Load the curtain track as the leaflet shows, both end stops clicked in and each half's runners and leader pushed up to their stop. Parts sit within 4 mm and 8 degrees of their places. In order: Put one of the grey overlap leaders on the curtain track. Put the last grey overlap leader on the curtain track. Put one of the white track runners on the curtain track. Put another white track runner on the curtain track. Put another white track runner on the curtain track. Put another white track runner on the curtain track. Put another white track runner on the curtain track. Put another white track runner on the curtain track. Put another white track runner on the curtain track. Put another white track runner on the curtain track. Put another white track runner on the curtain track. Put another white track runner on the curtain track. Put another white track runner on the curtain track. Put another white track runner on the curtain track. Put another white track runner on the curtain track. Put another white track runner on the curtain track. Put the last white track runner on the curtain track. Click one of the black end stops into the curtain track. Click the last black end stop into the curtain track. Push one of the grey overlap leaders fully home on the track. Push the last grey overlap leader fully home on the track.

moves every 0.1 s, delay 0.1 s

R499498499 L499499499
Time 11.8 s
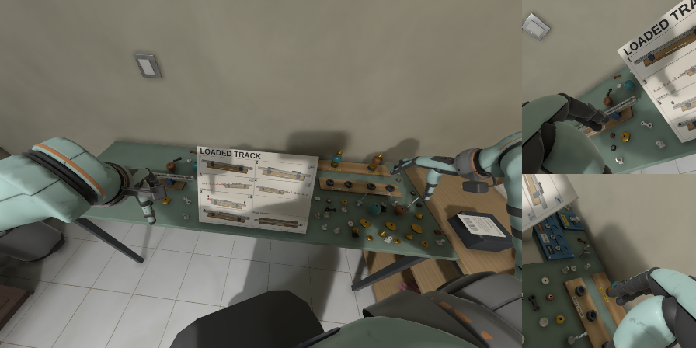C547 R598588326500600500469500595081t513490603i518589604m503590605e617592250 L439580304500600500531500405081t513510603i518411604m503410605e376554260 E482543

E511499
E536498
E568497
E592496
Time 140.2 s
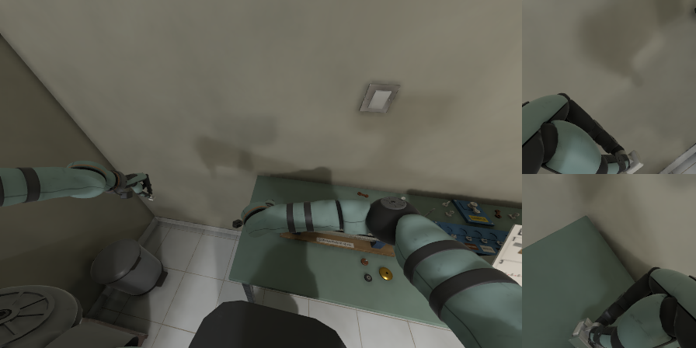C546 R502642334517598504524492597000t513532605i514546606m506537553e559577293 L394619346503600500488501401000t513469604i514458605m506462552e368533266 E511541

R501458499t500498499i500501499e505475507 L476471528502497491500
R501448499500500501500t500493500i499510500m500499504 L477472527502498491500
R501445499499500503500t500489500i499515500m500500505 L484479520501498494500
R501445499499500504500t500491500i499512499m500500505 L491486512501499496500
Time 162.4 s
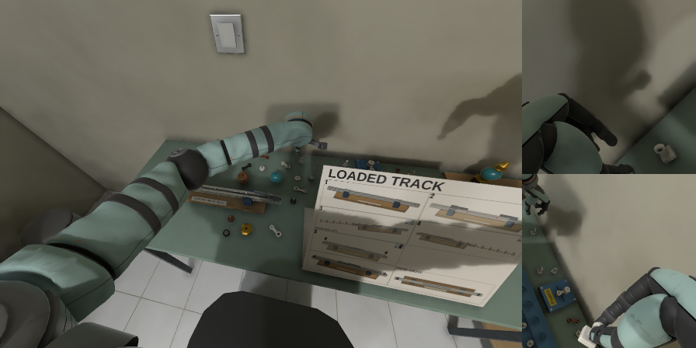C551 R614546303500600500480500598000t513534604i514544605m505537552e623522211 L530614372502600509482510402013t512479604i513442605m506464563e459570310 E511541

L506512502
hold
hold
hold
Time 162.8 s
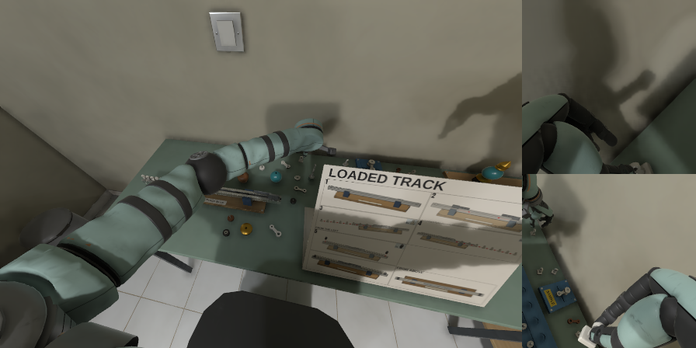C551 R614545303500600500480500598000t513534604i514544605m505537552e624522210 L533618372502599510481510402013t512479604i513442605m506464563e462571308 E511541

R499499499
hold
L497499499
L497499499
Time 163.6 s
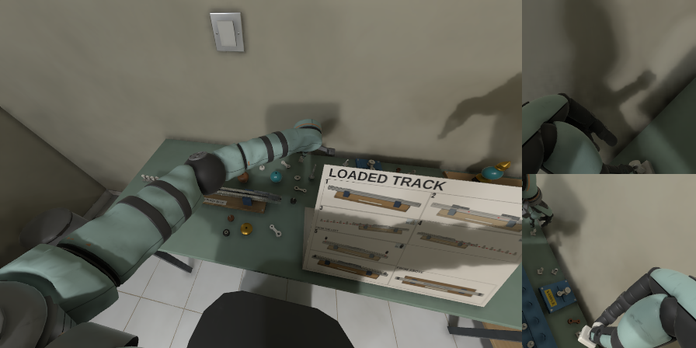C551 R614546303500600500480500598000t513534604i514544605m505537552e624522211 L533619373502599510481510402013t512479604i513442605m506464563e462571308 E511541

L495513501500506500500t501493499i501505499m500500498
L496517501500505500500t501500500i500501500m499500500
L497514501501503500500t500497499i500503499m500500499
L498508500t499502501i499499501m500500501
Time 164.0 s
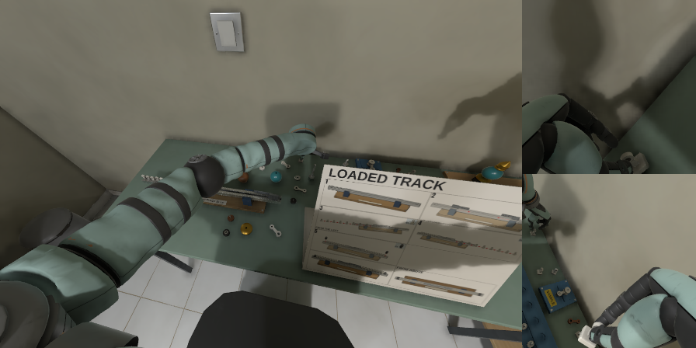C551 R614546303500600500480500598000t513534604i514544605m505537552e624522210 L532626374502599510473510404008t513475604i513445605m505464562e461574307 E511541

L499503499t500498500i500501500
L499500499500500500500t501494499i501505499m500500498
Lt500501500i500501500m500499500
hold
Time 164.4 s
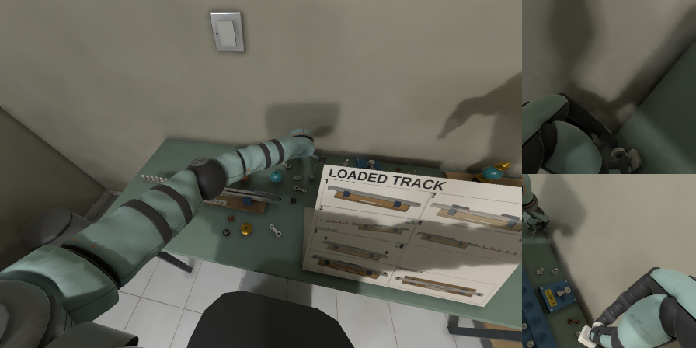C551 R614546303500600500480500598000t513534604i514544605m505537552e624522211 L532628374502599510473510404005t513473604i513446605m505464562e462574307 E511541

hold
hold
L499497498
hold
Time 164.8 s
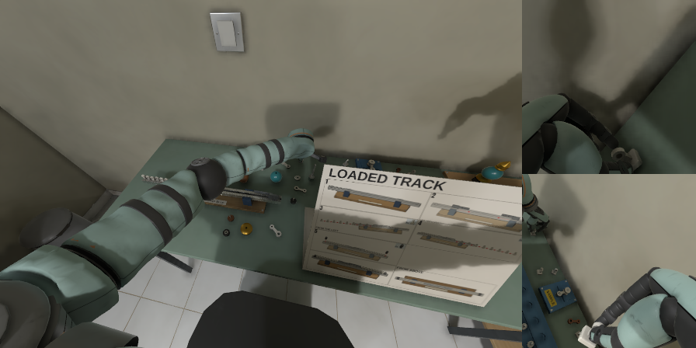C551 R614546303500600500480500598000t513534604i514544605m505537552e624522210 L532628374502599510473510404008t513475604i513446605m506463562e462574307 E511541

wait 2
Lt500495500i500504500
hold
Lt500495500i500505500
Lt500495500i501505500
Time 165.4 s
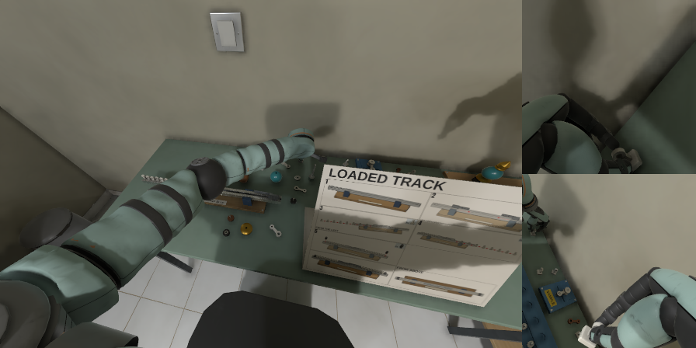C551 R614546303500600500480500598000t513534604i514544605m505537552e624522211 L532627374502599510473510404003t513472605i513449605m506463562e462574307 E511541

Lt500496500i501505500
Lt500495500i501505500
Lt500495500i500505500
Lt500498500i500503500
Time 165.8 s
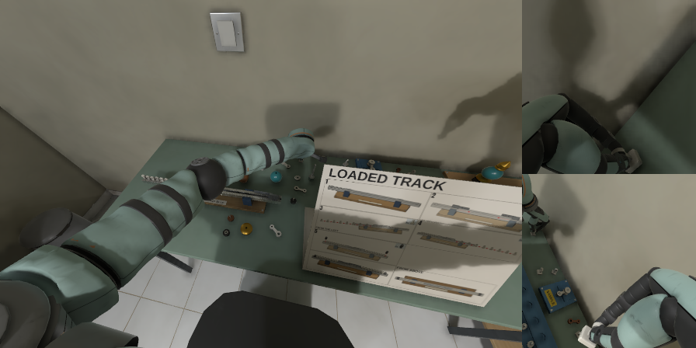C551 R614546303500600500480500598000t513534604i514544605m505537552e624522211 L532627374502599510473510404000t513468605i514454606m506463562e462574307 E511541

Lt501496498i501505498m500500499
Lt501492496i502509496m500500497
hold
Lt501490497i501508497m500500497
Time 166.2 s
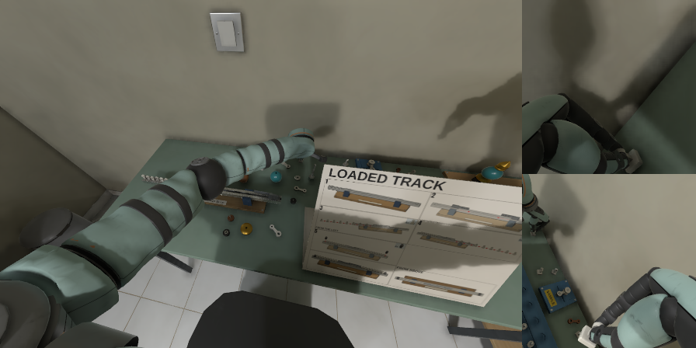C551 R614546303500600500480500598000t513534604i514544605m505537552e624522211 L532627374502599510473510404000t513467604i514456605m506463561e462574307 E511541

Lt501491498m500500497
hold
hold
Lm500500498
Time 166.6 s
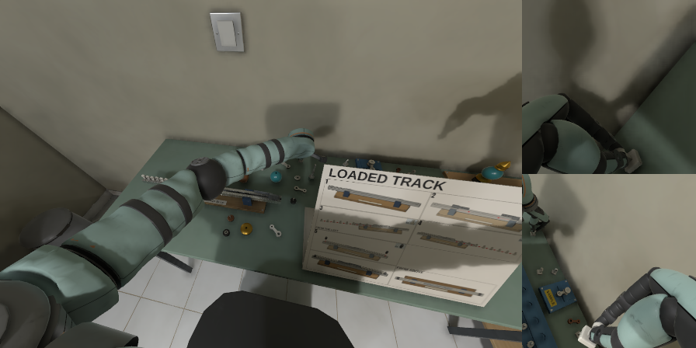C551 R614546303500600500480500598000t513534604i514544605m505537552e624522211 L532627374502599510473510404000t513466605i514455605m506463557e462574307 E511541

hold
R494498499 L499495499
R487498498 L499489499m500500498
R473499497 L498477498
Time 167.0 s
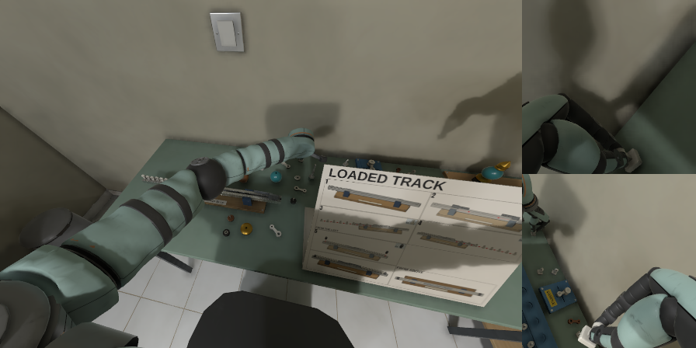C551 R613546303500600500480500598000t513534604i514544605m505537552e624522210 L532626374502599510473510404000t513466605i514455605m506463555e461574307 E511541

R455499495 L498464498
R444499494t502507498i501493497 L498456499e496480508
R441499494499500500500 L499453499
R450499495 L499460499
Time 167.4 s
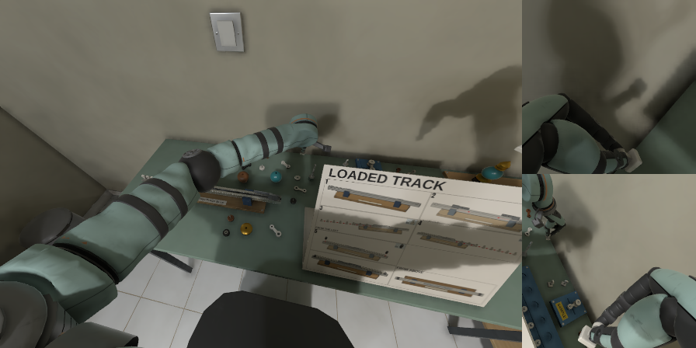C551 R597546302500600500480500598000t513533604i514544605m505537552e624522212 L532613374502599510473511404000t513466605i514455605m506463554e459569310 E511541

R466499496 L499473499
R481499497 L499485499
hold
R498498499 L499497499
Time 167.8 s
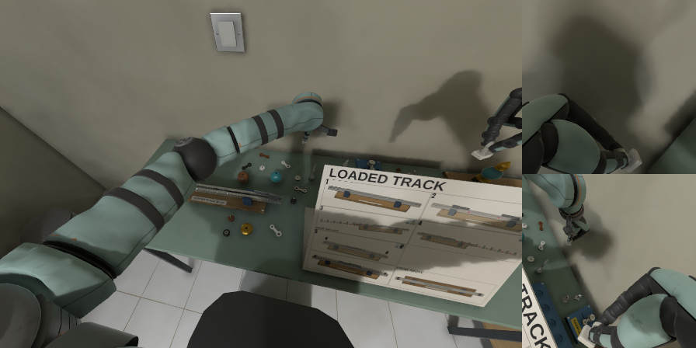C551 R581546300500600499481501598000t514533604i514544605m505537552e624522218 L532601374502599510473510404000t513466605i514455605m506463554e458564311 E511541

hold
hold
B500502500
B500508500
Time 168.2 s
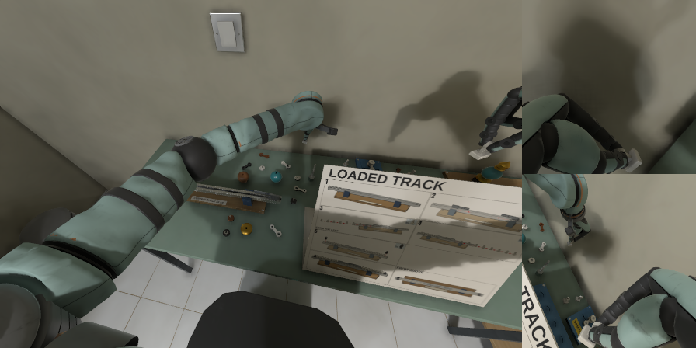C551 R581546300500600499480501598000t514533604i514544605m505537552e624522218 L532601374502599510473510404000t513466605i514455605m506463554e458563312 E511541

B500517500
B500527500
B500536500
R494497500 B500544500
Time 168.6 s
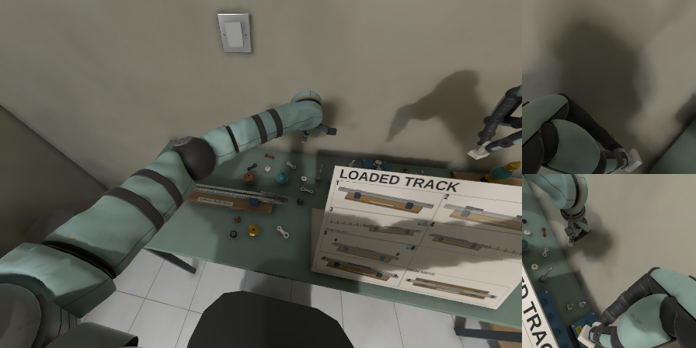C551 R580546301500600499480501598000t514533604i514544605m505537552e623522219 L531601374502599510473510404000t513466605i514455605m506463554e456564312 E511541

B500550501
B500556501
B499561500
B499565500
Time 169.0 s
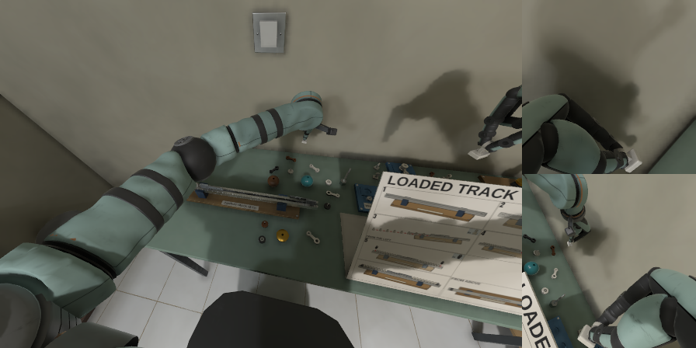C551 R580546300500600499480501598000t514533604i514544605m505537552e627522218 L531601374502599510473510404000t513466605i514455605m506463554e460564311 E511541

B500567501
B500568501
B500568501
B500567501
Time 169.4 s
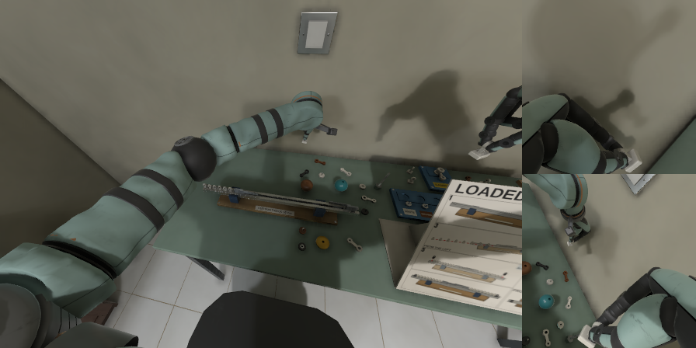C551 R581546300500600499480501598000t514533604i514544605m505537552e625522218 L532601374502599510473510404000t513466605i514455605m506463554e458563311 E511541

B500564500
B499560500
B499555501
B500548501
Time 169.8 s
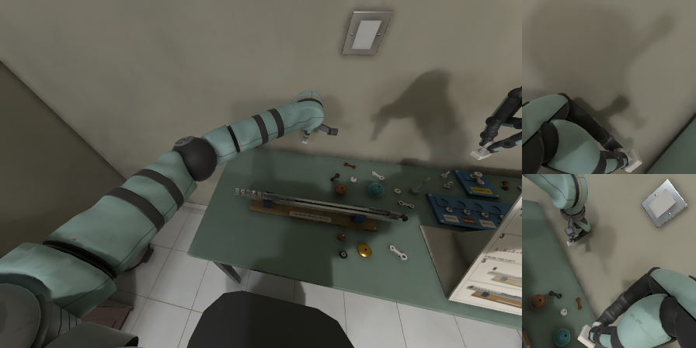C551 R581546300500600499480501598000t514533604i514544605m505537552e625522218 L532601374502599510473510404000t513466605i514455605m506463554e459563311 E511541

Rt500507498i501494498 B500541500
B500534500
B500525500
B500515500
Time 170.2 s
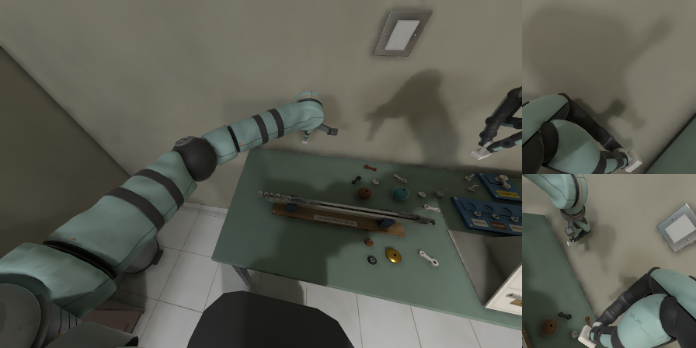C551 R581546300500600499480501598000t513534604i514544605m505537552e626522218 L532601374502599510473510404000t513466605i514455605m506463554e459563311 E511541

B500507500
hold
hold
hold
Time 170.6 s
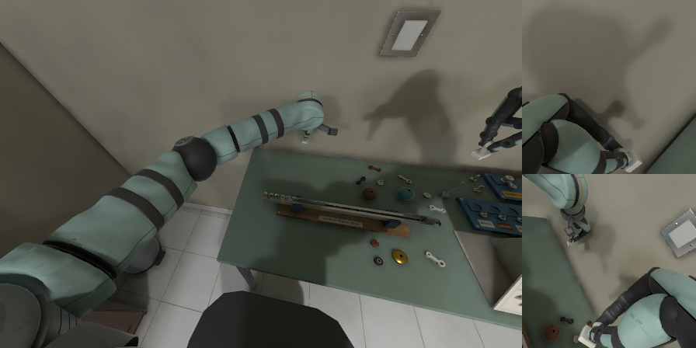C551 R581546300500600499480501598000t513534604i514544605m505537552e624522218 L532601374502599510473510404000t513466605i514455605m506463554e458563312 E511541

hold
hold
R492501501500501500500 L491498496
R486506503500502500500 L484497493
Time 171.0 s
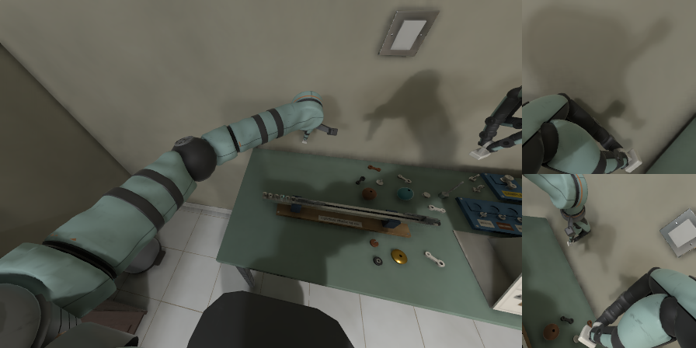C551 R581546300500600499481501598000t513534604i514544605m505537552e624522218 L532601374502599510473510404000t513466605i514455605m506463554e458563312 E511541

R474512506501504500500 L470497489499500500500
R463518509501506500500 L457496484
R453523512501508500500 L446496480498500500500
R447526513501509499500 L439495478497500501500
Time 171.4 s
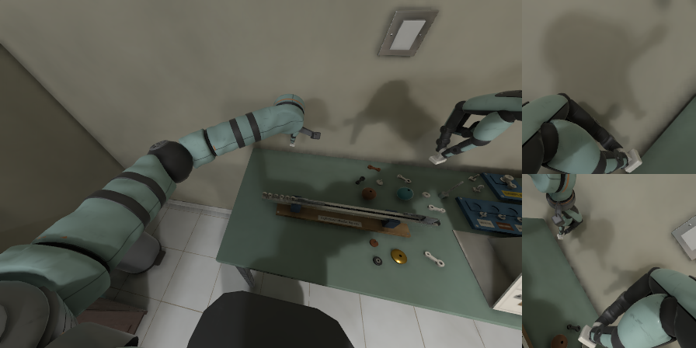C551 R565555305500600500490500599000t513534604i514544605m505537552e623525234 L514600367502600510473510404000t513466605i514455605m506463554e437568313 E511541

R445527514501509500500 L437495477e438500493
R446527514502509501500 L437495476498500501500e438496488
R446528513502509500500 L438495476497500501500e440494483
R446528512502509500500 L438495476497500500500
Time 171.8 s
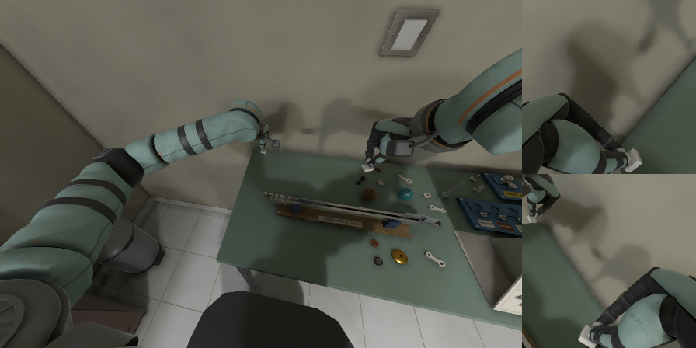C551 R542568311501600502503498600000t513534604i514544605m505537552e612528262 L487598357501600507472507404000t513466605i514455605m506463554e410567308 E511541

R446528513501509501500 L437495476497500500500
R447527514501509501500 L437495476497500501500
R447528514502509501500 L438495476497500501500
R447528514502510501500 L438495476497500501500
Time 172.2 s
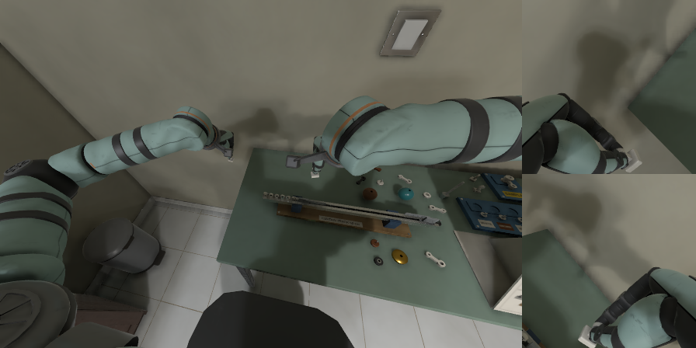C551 R522579317501600503515497599000t513534604i514544605m505537552e595529278 L464597348501600505472505404000t513466605i514455605m506463554e391563297 E511541

R448528513501510501500 L438495476
R450529513501509501500 L439495476498500501500
R455533512502509501500e444526515 L445495478498500501500
R462538511502509501500 L454494481498500500500
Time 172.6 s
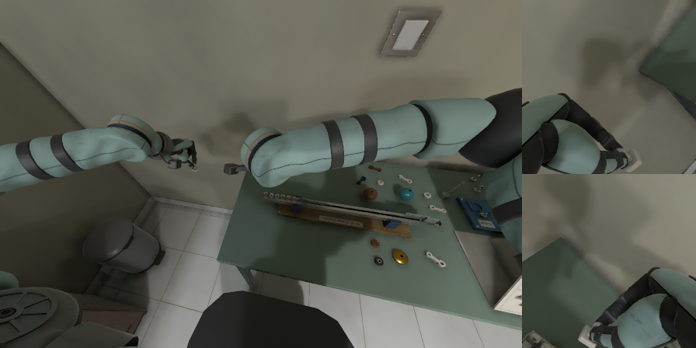C551 R499593323501600504528495596000t513534604i514544605m505537552e568533291 L437596338501600502472502404000t513466605i514455605m506463554e371546275 E511541

R474544508501508502500 L469495487
R485546504501507502500 L482496493499500501500
R495537502501505501500 L492498496
R500524501500504501500 L498498498
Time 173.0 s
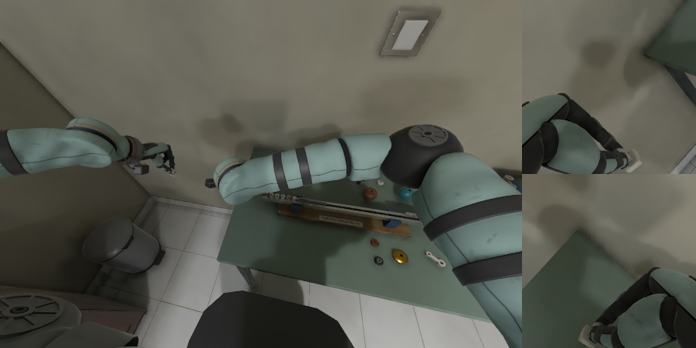C551 R488612326501600506539494592000t513534604i514544605m505537552e551547294 L425595333500600500472500404000t513466605i514455605m506463554e369526261 E511541

R502511500
hold
hold
hold
hold
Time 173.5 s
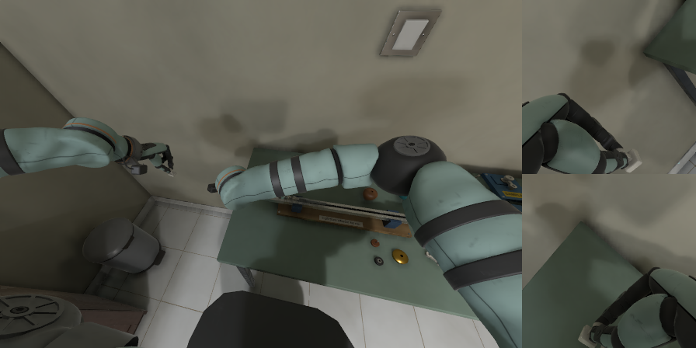C551 R488616327501600506541494591000t513534604i514544605m505537552e549551293 L425595333500600500472500404000t513466605i514455605m506463554e369525260 E511541

hold
L501499499
R502498499 L502499498
hold
hold
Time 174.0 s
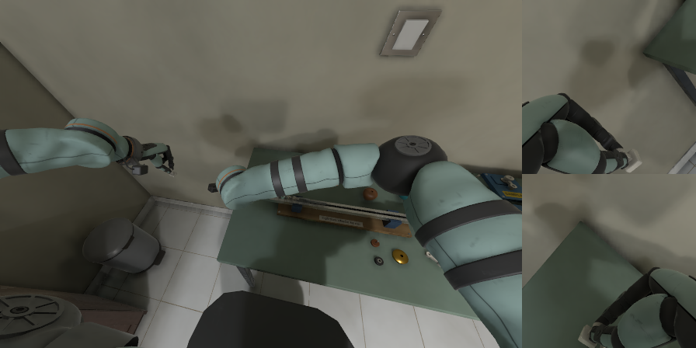C551 R489616327501600506541494591000t513534604i514544605m505537552e549551293 L425595333500600500472500404000t513466605i514455605m506463554e369526260 E511541

L501498499
hold
R502499497500496500500
R504499495500489500500
R504498496500488500500 Lt502491496m500499499
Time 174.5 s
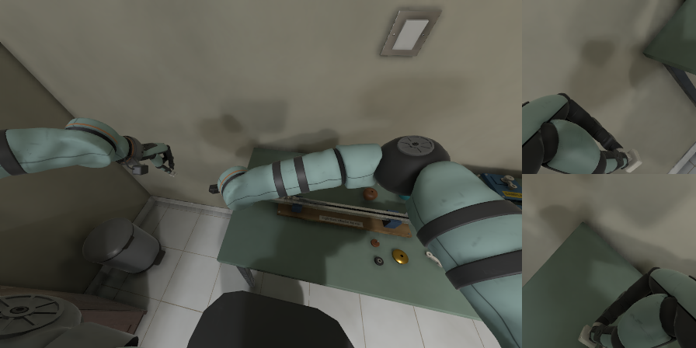C551 R489616326500600506537494593000t513534604i514544605m505537552e550551293 L425595333500600500472500404000t513466605i514455605m506463554e369526261 E511541

R503498498
R502499499
R501499498
R502498498
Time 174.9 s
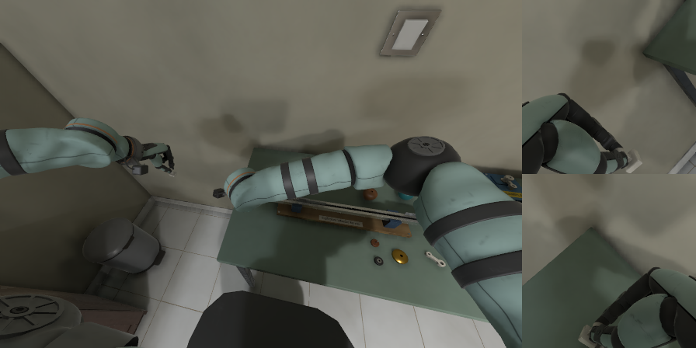C551 R490616326500600506529494595000t513534604i514544605m505537552e554552293 L425595333500600500472500404000t513466604i514455605m506462553e369526261 E511541

R503498498
R505499498
R506499498
R505498498
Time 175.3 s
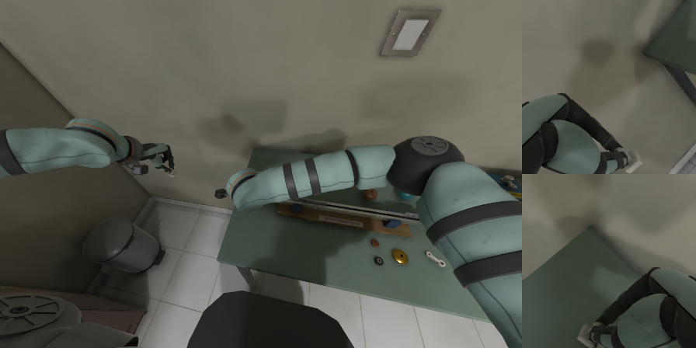C551 R491617325500600506529495595000t513534604i514544605m505537552e556552293 L425595333500600500472500404000t513466604i514455605m506462553e369526261 E511541

hold
hold
hold
R502498499
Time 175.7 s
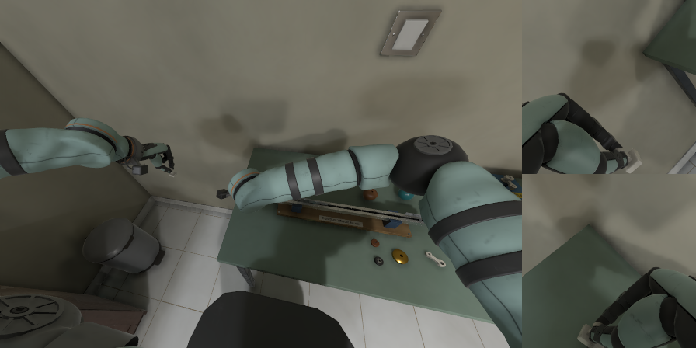C551 R492616325500600506529495595000t513534604i514544605m505537552e556551293 L425595333500600500472500404000t513466604i514455605m506462553e369526261 E511541

R504498499500499500500
R507499498
R509499497
R508498497
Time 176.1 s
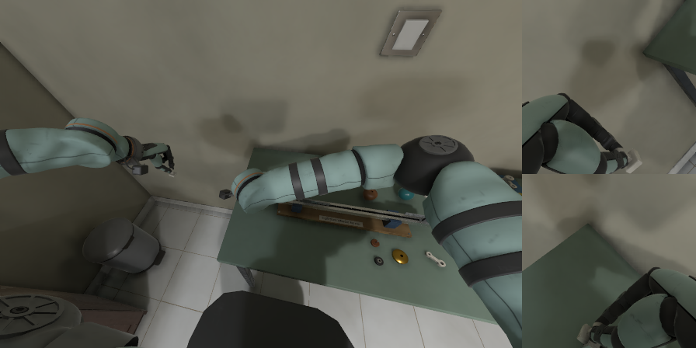C551 R494616325500600506528495596000t513534604i514544605m505537552e559551293 L425595333500600500472500404000t513466604i514455605m506462553e369526261 E511541

R506498498
R503498498
hold
hold
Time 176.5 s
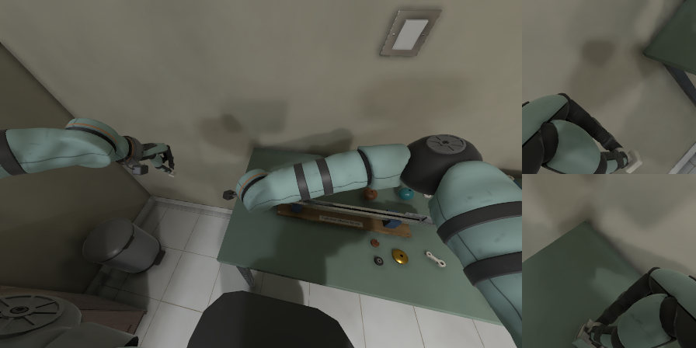C551 R496616325500600506528495596000t513534604i514544605m505537552e560551293 L425595333500600500472500404000t513466604i514455605m506462553e369526261 E511541

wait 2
Rt501504498i501496498
Rt500501500i500499500
Rt500499500i500501500
Rt500499500i500501500
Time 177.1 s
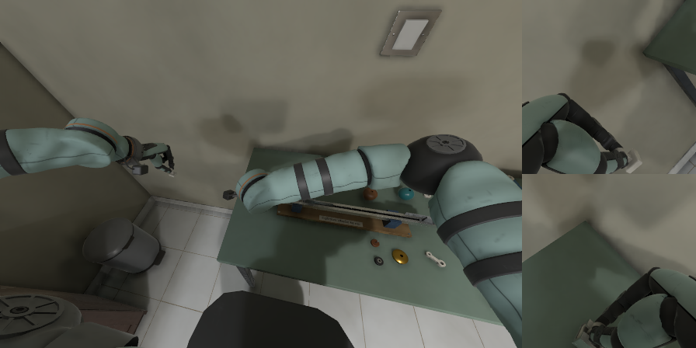C551 R496616325500600506529495596000t513533605i514545606m505537552e560551293 L425595333500600500472500404000t513466604i514455605m506462553e369526261 E511541

Rt500498500i500502500
Rt500497500i499503500
R501498499t500493500i499507500m500500502 Lt501492498
Rt500490500i499510500m500499506
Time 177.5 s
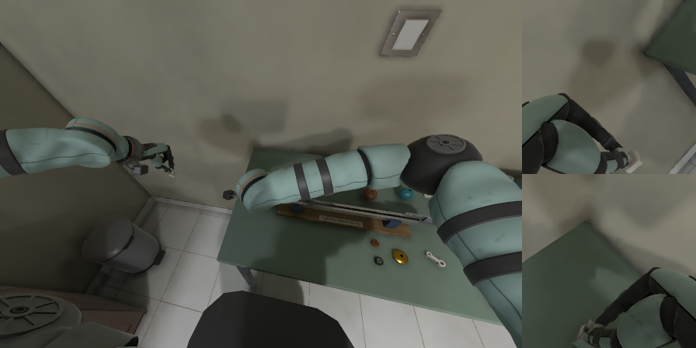C551 R496616325500600506528495596001t513529605i513549605m505537553e560551293 L425595333500600500472500404000t513466604i514455605m506462553e369526261 E511541

Rm500499504
Rm500498504
Rm500499503
Ri500501500m500499503
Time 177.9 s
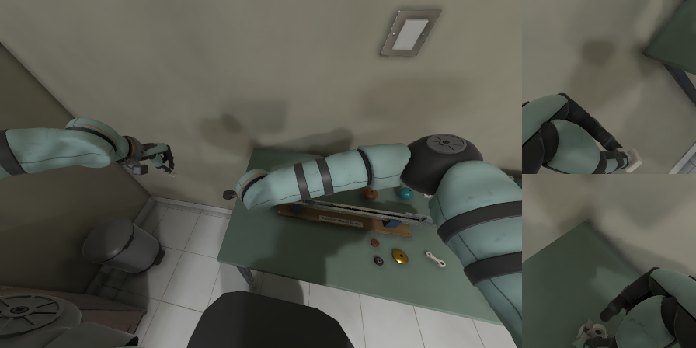C551 R496616325500600506528495596012t513522605i513557605m505536558e560551293 L425595333500600500472500404000t513466605i514455605m506462553e369526261 E511541

R500495499m500500502
R500483499m500500502
R501470499
R501456498m500501501
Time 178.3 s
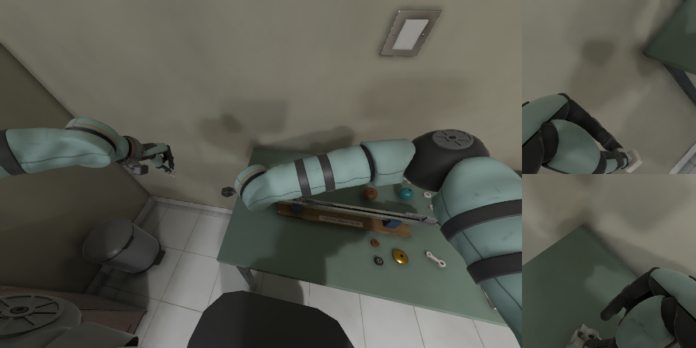C551 R495611325500600506529495596013t513521605i513557605m505535561e560549293 L425595333500600500472500404000t513466605i514455605m506462553e369526260 E511541

R501446498499500500500m500501501
R501444499
R501445499499500500500m500501501
R500445499498500500500
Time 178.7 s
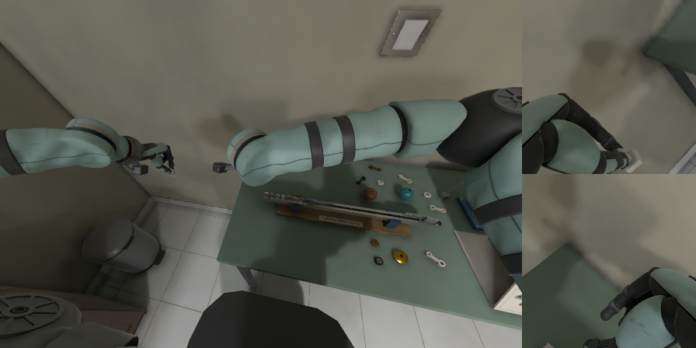C551 R496589325500600505528495596013t513521605i513558605m505536562e562534292 L425595333500600500472500404000t513466605i514455605m506462553e369526261 E511541

R500446499e500469492
R501445499498500500500e500473492
R501447499498500500500
R501453499498500500500
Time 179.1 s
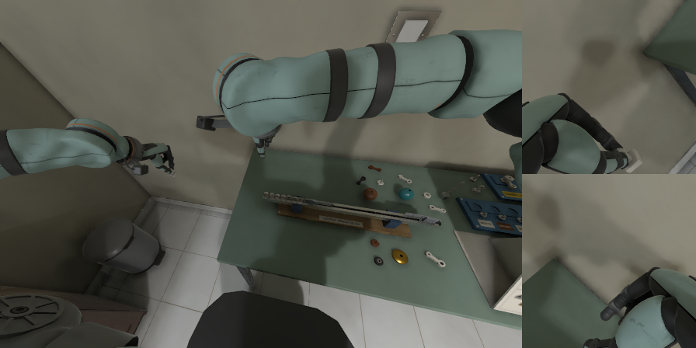C551 R496563325500600501528499596014t513521605i513558605m505536562e563517287 L425595333500600500472500404000t513466605i514455605m506462553e369526261 E511541

R501461499
R501472499
R501483499
hold
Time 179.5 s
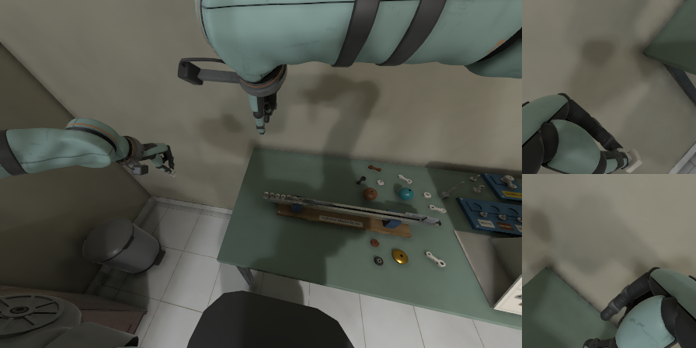C551 R495551325500600500528500596014t513521605i513558605m505536562e562510285 L425595333500600500472500404000t513466605i514455605m506462553e369526261 E511541

hold
R501499499
hold
L502499498
L508499498500499499500
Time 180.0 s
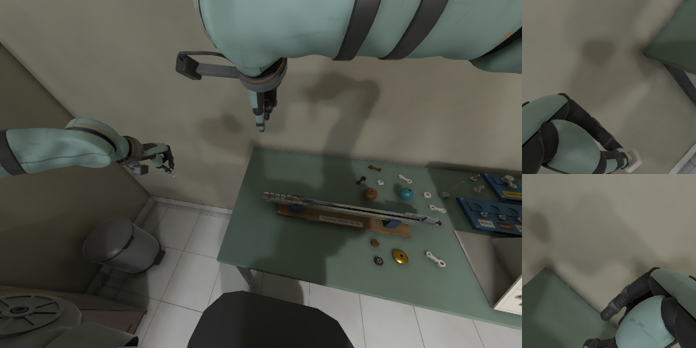C551 R495550325500600500528500596014t513521605i513558605m505536562e562509284 L425595333500600500472500404000t513466605i514455605m506462553e369526261 E511541

L517500497500498499500
L530502495501498498500
L541504494501497497500
L550505493500496497500
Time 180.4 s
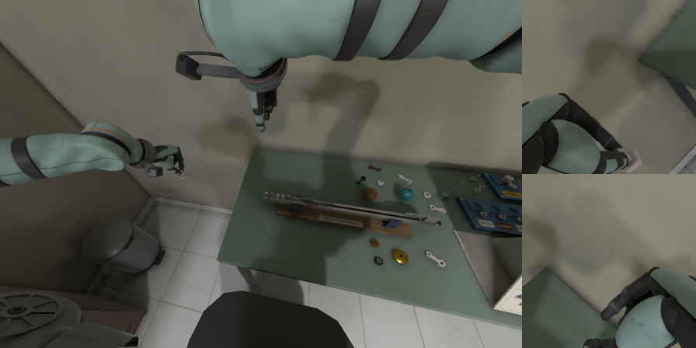C551 R496550325500600500528500596014t513521605i513558605m505536562e562509284 L435596332503600500475501403000t513466605i514455605m506462553e368534265 E511541

L556506493500496496500
L559506493501496496500
L559505492501496497500
L558505491501496496500
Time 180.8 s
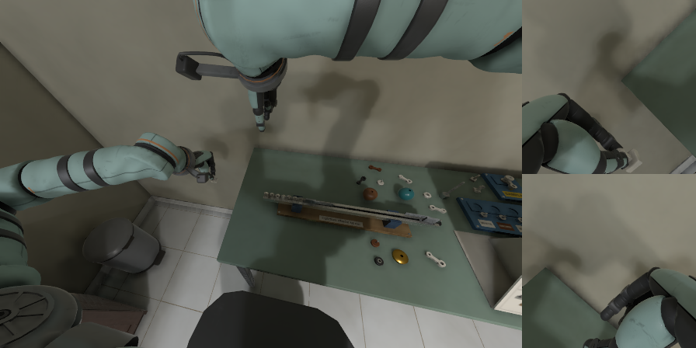C551 R496550325500600500528500596014t513521605i513558605m505536562e562509284 L459599329508600501481502402000t513466605i514455605m506462553e377558283 E511541

R501498498 L556507492500496496500
L550512493500496496500
L541518494501496496500
L528526495501496496500
